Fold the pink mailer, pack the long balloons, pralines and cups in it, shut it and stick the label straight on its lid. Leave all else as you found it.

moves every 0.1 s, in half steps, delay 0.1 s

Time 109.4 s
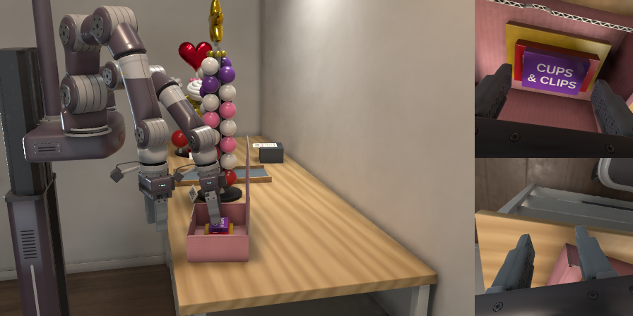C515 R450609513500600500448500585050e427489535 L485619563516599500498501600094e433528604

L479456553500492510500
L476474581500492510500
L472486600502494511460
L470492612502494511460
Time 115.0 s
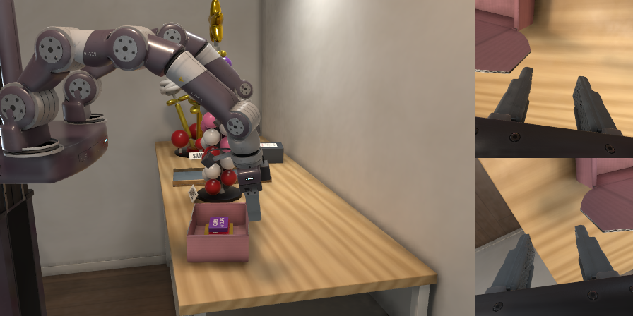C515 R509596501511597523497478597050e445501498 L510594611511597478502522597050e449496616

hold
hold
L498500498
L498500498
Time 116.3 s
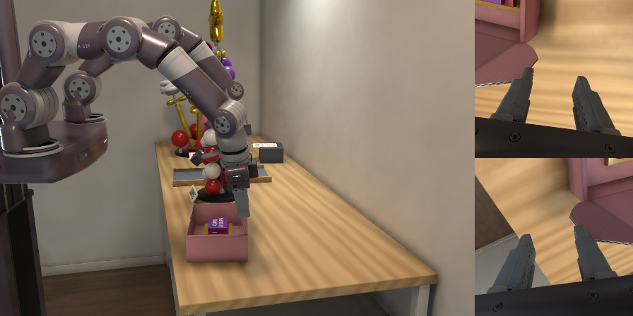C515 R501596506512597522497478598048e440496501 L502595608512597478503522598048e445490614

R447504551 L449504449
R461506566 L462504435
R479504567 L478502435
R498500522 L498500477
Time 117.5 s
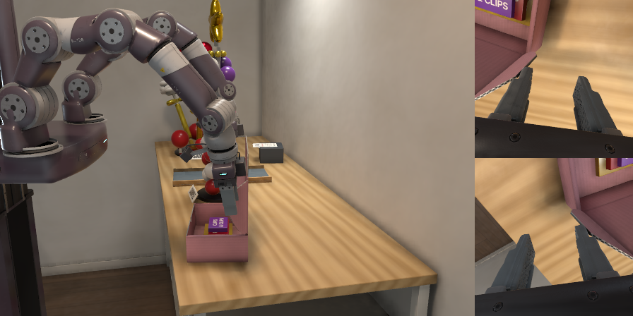C515 R497595508512597523507476597050e438493502 L497594605512597477492524597050e443488613

R544490556 L544492443
R526494562 L526494440
R500498551 L500496451
R485498534 L486498467
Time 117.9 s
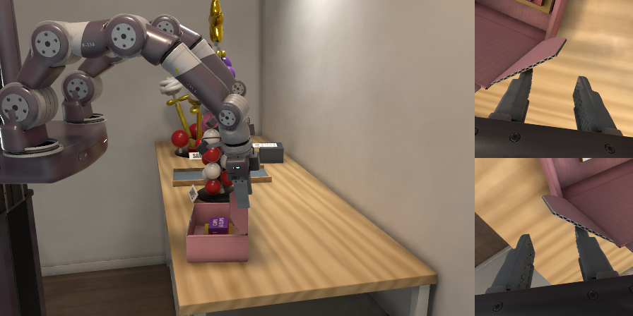C515 R504594517511597522513476596049e442495507 L505593597511597478487524596049e446491608

R480502520 L482500480
R471506513 L470504488
R453512509 L454510493
R439520508 L438518494
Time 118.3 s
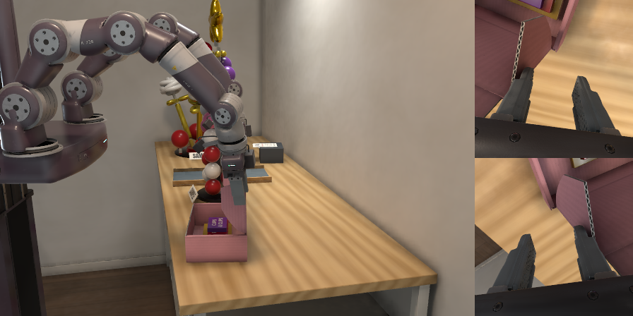C515 R501594521513597522513477596047e440493509 L502593593513597478487523596047e445489605

R431528509 L430526492
R431538509 L430536494
R433546509e479514502 L432544495e498504500
R439554510e489514504 L438554494e503516496
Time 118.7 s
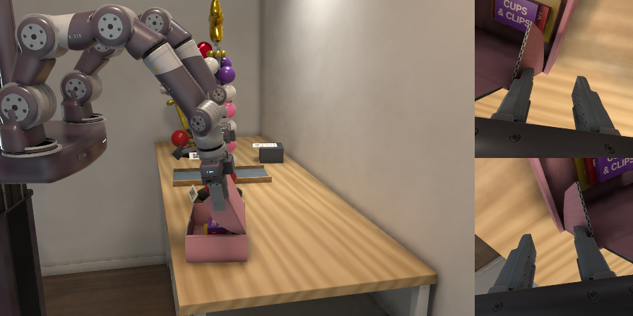C515 R488598521513597522513476596046e435490509 L489598593514597478486524596047e441486605

R447560510 L446558495
R456564508 L452562495
R462566507 L460562494502500502500
R470564506 L469562494
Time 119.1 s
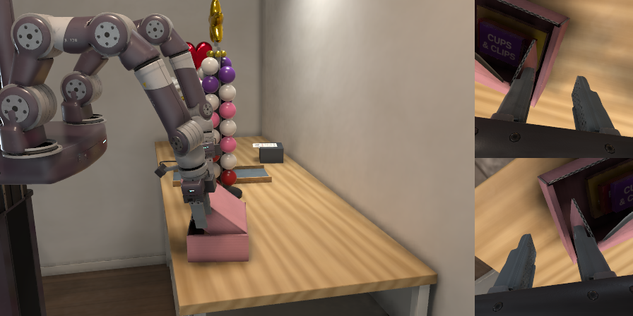C515 R477610521513597523513475596046e433496509 L478610592513596477487525596047e441492606

R477556504 L478554498
R487528485e495526493 L485528515e504524499
R492500470 L492498531e500498522
R495490475 L495490526e498492518
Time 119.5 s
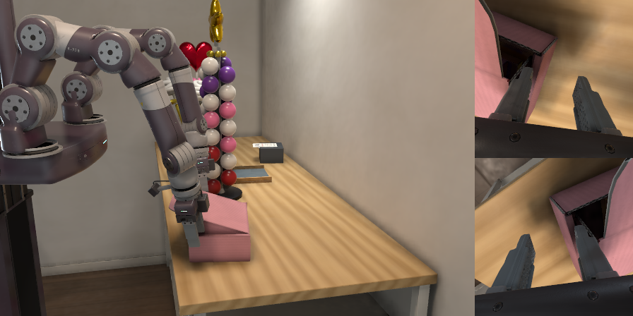C515 R473621520512597523513476596049e433504508 L474620593512597477487524596050e441500606

L496494511e501496506
Le502500500
R498500500
R502498498 L498490500500502500460
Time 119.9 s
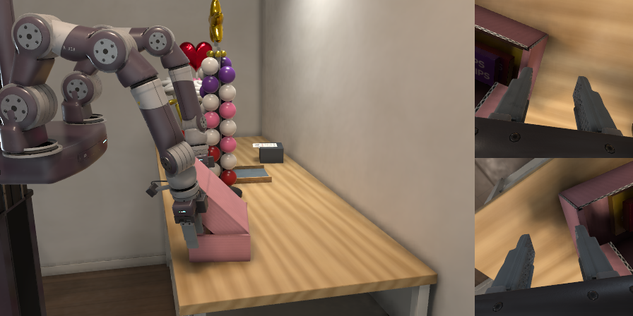C515 R473620517512597523513476596050e433503506 L474619597512597477487524596050e441499609

R523494498504494503500 L498444502504502501460
R545492499509490504500 L497394505507502504461
R549494498513488505500 L499372504507504504500
R545498501513488505500 L498374502507504504500
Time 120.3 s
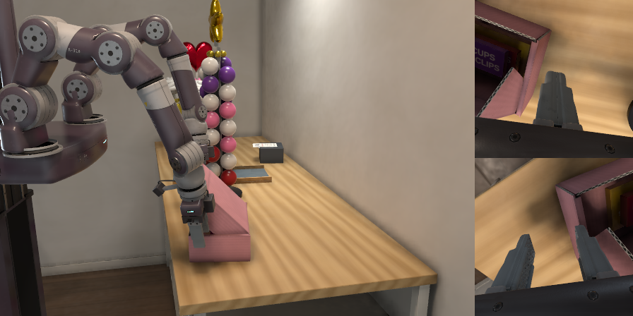C515 R478619517509596526509473596050e436505505 L474607598511597480488521597000e439488608

R542500506514490503500 L496386497507504504500
R542502512514490503500 L496400487507504505500
R545506519514490503500 L499424465507504505500
R545512521511490504500 L501446443507506505500
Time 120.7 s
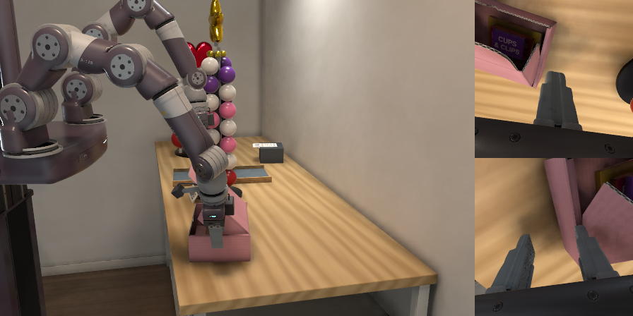C515 R488619518503593537502463593050e443512502 L473582597509599485490516598000e427470605

R528518514508494502500 L504468417505506505500
R509520506 L504484395505504505500
R500518502 L504494378505504505500
R498512502 L502500374505506503500
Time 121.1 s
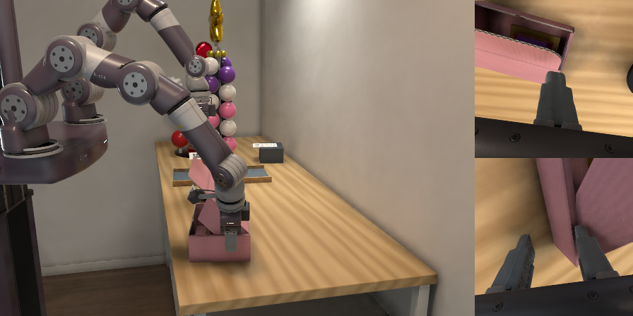C515 R495623521499591542499458591050e448520502 L474575579504599491493510599000e424468595

R498506502 L504502374505506503500
L503508380507504504500
L504522389507504504500
R498506502 L501536400505504503500
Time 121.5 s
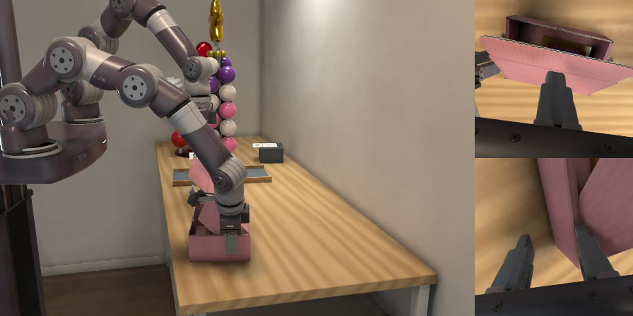C515 R495624521500590543499457590050e448521502 L475575553501600497496503600000e427474580

L500526439502504500500
L498508479
L498500500498500500500
hold
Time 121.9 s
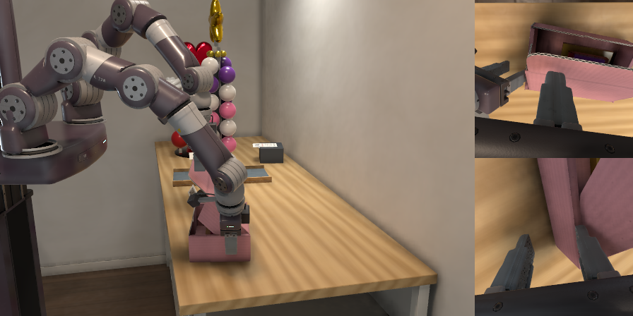C515 R495624521500590543498457590050e448522502 L476580539500600501499499600000e430481570

L498502502
R497508504 L485520501
R497510504 L473538501
R497512504 L469546502
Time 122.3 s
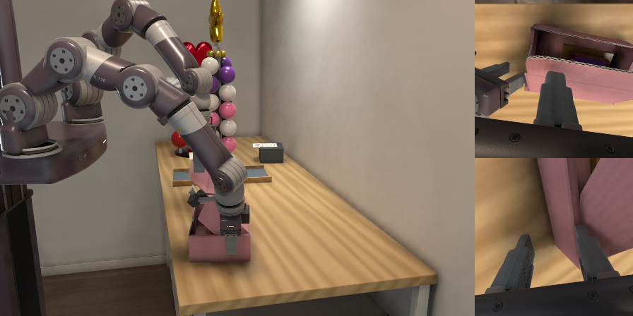C515 R495624521500590543498457590050e448522501 L474582539500600500499500600000e430482570

R497514505 L467550504
L461558502
L455570501
L457578502
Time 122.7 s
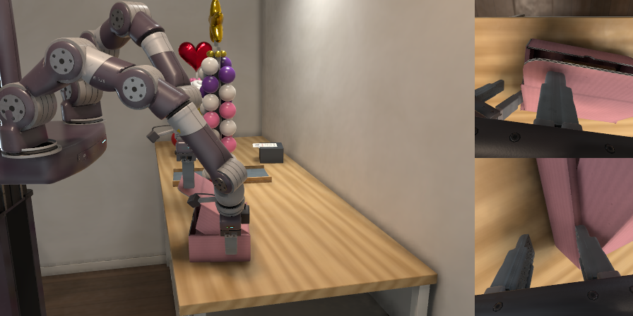C515 R495624521500590544498456590051e448522501 L467594539500600500499500600000e430485567

L465582503
L473586503
L479584502
L481572502
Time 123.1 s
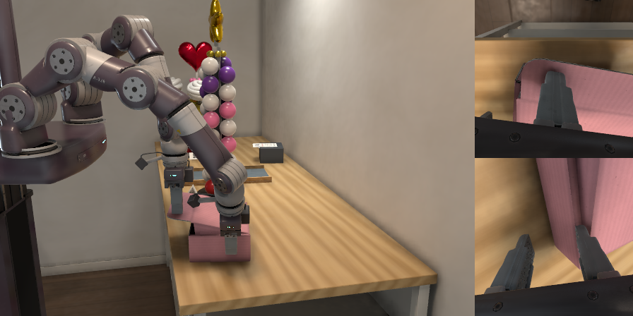C515 R495624521500590544498456590051e448522501 L459612538500600500499500600000e432495561

L481556502
L483548503
L483552505
L489556504
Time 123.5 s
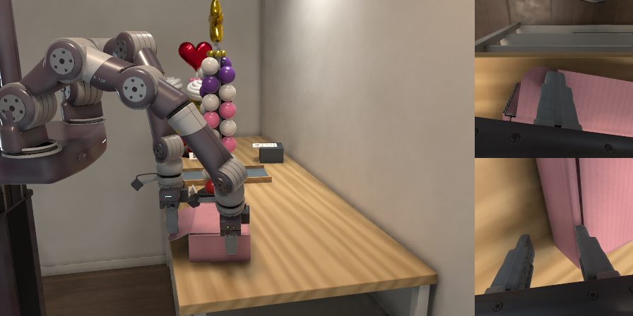C515 R495624521500590544498456590050e448522501 L456625538501600500499500600000e434504557

L495554503
L502538502
L512512500
L522482500
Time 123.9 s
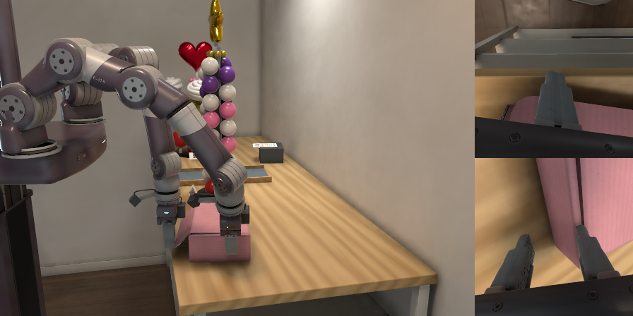C515 R495624521500590544498456590051e448522501 L454635539500600500499500600000e436513555

L531458500
L535444499
L535440497
L531440498
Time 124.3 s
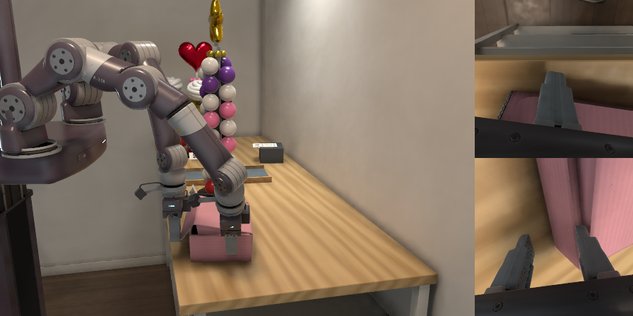C515 R495624521500590544498456590051e448522501 L458629539499600500499500600000e436509558

L529446498
L537466499
L545488499
L533506498
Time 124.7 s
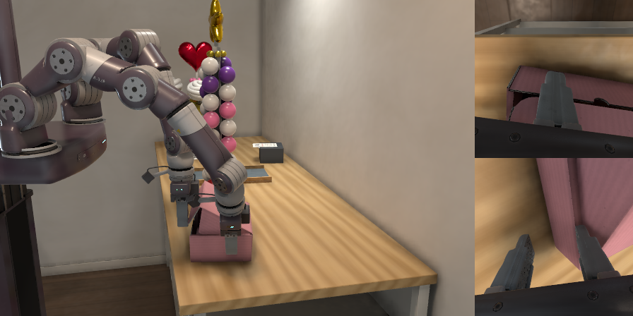C515 R495624521500590544498456590051e449522501 L464619539500600500499500600000e437502561

L515512499
L504512501
L502510500
L502508500
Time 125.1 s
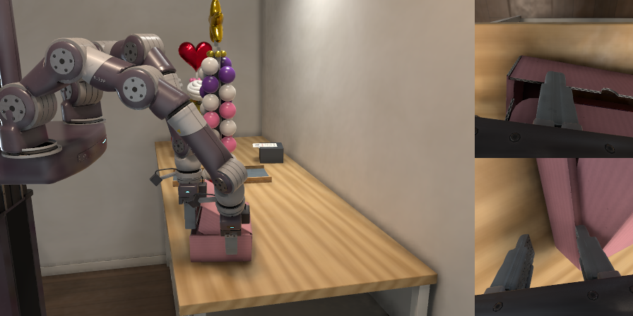C515 R495624521500590544498456590051e448522501 L468621539500600500499500600000e439505561

L502510500
L502512500
L502514500
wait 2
R498500502
R498486502
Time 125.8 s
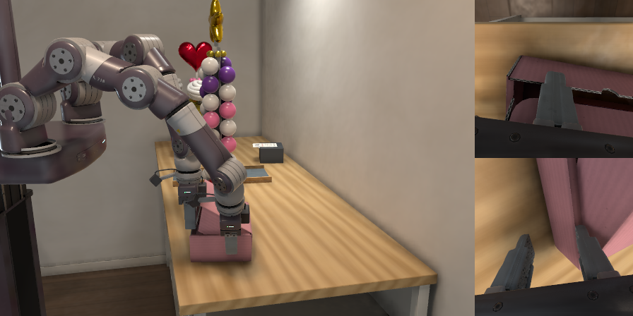C515 R495624521500590544498456590050e449522501 L468621539500600500499500600000e439505561

R494466501
R488452498
R487448495
R486446497
